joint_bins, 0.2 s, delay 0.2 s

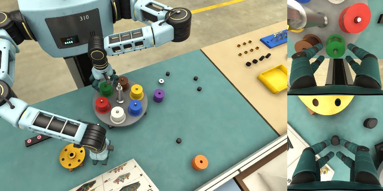R joints 84 19 -101 70 -91 76 82, 543 -82 29, 0 0 -100, -87 50 0, 17, tips 19 -16 131, 19 18 131, -19 10 128, -19 -10 128. L joints 102 25 -103 134 -87 78 18, 266 38 119, 0 1 -100, 0 -100 -1, 58, tips 19 38 130, 19 -37 131, -19 -37 131, -19 37 131. Torso joints 731. Base. Camera 751 -51 783, -45 29 -84, 44 89 7

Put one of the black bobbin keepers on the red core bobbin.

128 128 128 128 128 129 128 7 128 128 128 128 128 128 128 128 128 128 128 128 128 128 128 128 128 128 128 134 128 128 128 128 128 128 128 128 128 128 128 128 128 128 128 128
